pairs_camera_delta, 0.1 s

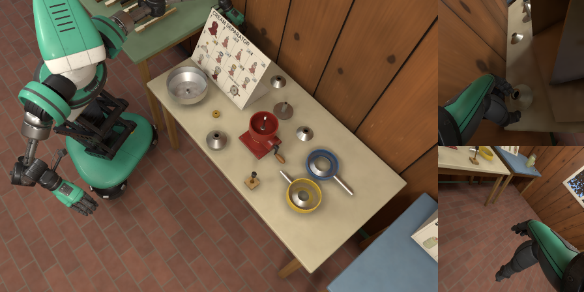R -522 203 1362, -1 45 89, 88 42 -21, 96, tips 15 -12 123, 21 106 124, 4 106 125, -13 107 122, -28 104 102. L 87 -614 1930, -1 46 89, -86 -46 23, 44, tips 15 -17 124, 21 -76 125, 4 -77 126, -12 -77 122, -27 -79 110. Base. Camera 1502, 1 -45 -89

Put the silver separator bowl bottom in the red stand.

R: position x=+0 y=+0 z=+0 | L: position x=+13 y=+14 z=-4 rotation rx=+0.2 ry=+0.2 rz=+0.4 thumb thumb_x=+0 thumb_y=+0 thumb_z=+0 index index_x=+0 index_y=+0 index_z=+0 middle middle_x=+0 middle_y=+0 middle_z=+0 ring ring_x=+0 ring_y=+0 ring_z=+0 little little_x=+0 little_y=+0 little_z=+0 | base forward=+0 left=+0 turn_left=+0.0
